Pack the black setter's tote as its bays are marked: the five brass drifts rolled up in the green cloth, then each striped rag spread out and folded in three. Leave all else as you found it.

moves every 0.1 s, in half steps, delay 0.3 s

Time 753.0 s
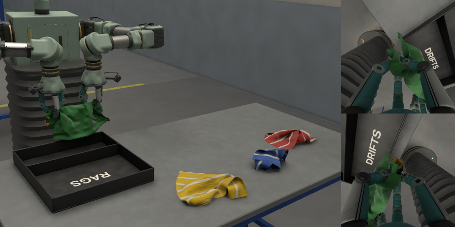C520 R397633590499600500447500585010t500478645i500502644m486505644e329569573 L430631612500600500553500415003t500511647i500496646m488493642e482569660

B499498500
B498496500
B497493499
B496491499
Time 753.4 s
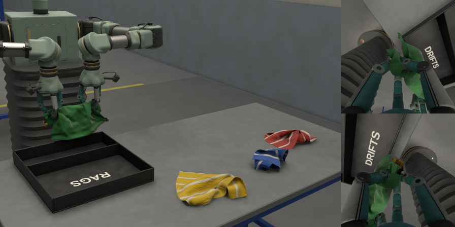C520 R396633590499600500447500585010t500478645i500502644m486505644e328569572 L429631612500600500553500415003t500511647i500496646m488493642e481569660

B495488498
B494487498
B494486498
B494485498
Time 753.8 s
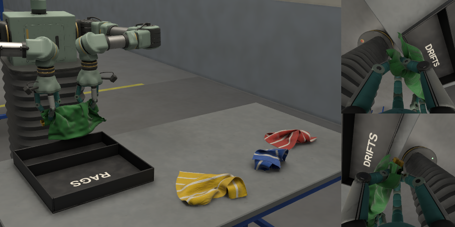C520 R392633590499600500447500585010t500478645i500502644m486505644e325569572 L426631612500600500553500415003t500511647i500496646m489493642e478569659

B494485498
B494485498
B494486498
B495487498
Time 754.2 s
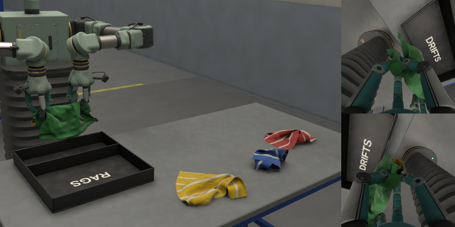C520 R385633588499600500447500585010t500478645i500502644m486505644e318569572 L419631610500600500552500415003t500511647i500496646m489493642e471569658

B495489498
B496491499
B497494499
B499496500
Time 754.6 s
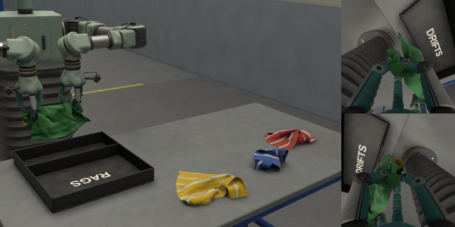C520 R377633587500600500448500585010t500478645i500502644m486505644e309569571 L411631609500600500552500415003t500511647i500496646m489493642e463569656

hold
hold
hold
hold
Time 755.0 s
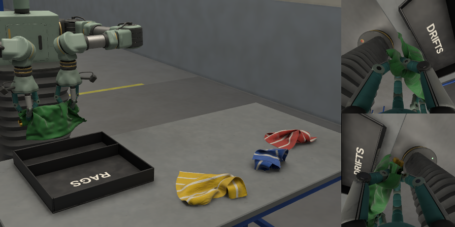C520 R374633587500600500448500585010t500478645i500502644m486505644e307569571 L409631608500600500552500414003t500511647i500496646m489493642e461569655

hold
hold
hold
hold
